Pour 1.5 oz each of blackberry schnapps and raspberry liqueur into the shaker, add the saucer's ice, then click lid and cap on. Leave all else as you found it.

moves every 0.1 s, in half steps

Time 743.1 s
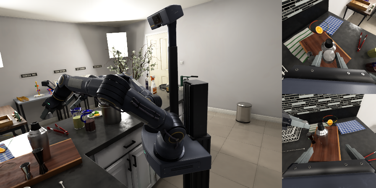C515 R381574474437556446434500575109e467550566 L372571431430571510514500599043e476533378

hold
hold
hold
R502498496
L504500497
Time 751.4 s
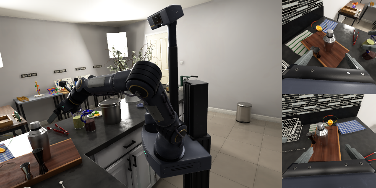C515 R381574473437556446434500575109e466550565 L395570422424562520525500597110e502523364

done
